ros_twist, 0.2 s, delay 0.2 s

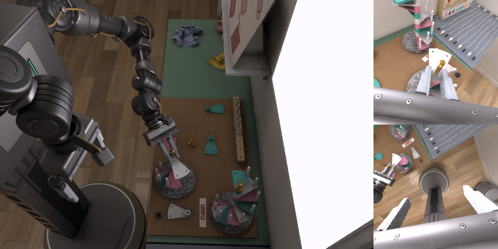R 369 -118 575, 0 0 -100, 0 -100 0, 110. L 449 151 201, 60 -48 -64, -62 -78 1, 18. Base. Camera 651 -323 1140, -17 54 -82, 96 29 -1

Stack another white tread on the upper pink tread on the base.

right_twist: {linear: {x: 0.000, y: 0.000, z: 0.000}, angular: {x: 0.00, y: 0.00, z: 0.00}}
right_gripper: {position: 0.110}
left_twist: {linear: {x: -0.001, y: -0.001, z: -0.088}, angular: {x: 0.00, y: 0.00, z: 0.00}}
left_gripper: {position: 0.000}
cmd_vel: {linear: {x: 0.000, y: 0.000}, angular: {z: 0.00}}
